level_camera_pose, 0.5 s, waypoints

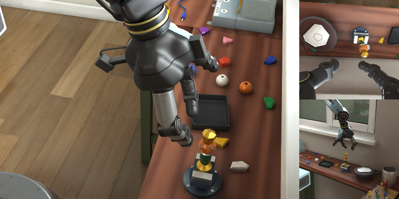R 63 455 446, 34 94 -7, 24 -2 97, 41, tips 0 -34 176, 30 124 158, 0 30 178, -30 124 158. Camera 688, 0 68 74, 100 0 0
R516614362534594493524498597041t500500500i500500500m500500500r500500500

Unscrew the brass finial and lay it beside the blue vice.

R528620371500600501561499580042i500501498m500501500r500501498
